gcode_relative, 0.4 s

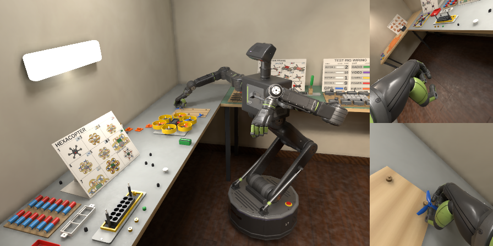R 337 -653 822, 1 1 -100, 75 -67 0, 8, tips 17 30 107, 18 64 108, 6 43 75, -10 40 66, -21 39 59. L 399 397 1008, 0 0 -100, -94 -35 0, 7, tips 17 -31 106, 18 -63 108, 6 -43 74, -10 -41 66, -21 -39 60. Base. Camera 1157 1283 1590, -37 -84 -39, -90 43 -8

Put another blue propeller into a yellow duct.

T1 G91 G1 X0.1 Y-0.5 Z-2.3 A0.0 B0.0 C0.0 S5.9
T1 M100 (thumb) -0.1 2.7 -0.1
T1 M100 (index) 0.1 -2.0 -0.4
T2 G91 G1 X0.0 Y0.0 Z0.0 A0.0 B0.0 C0.0 S7.6
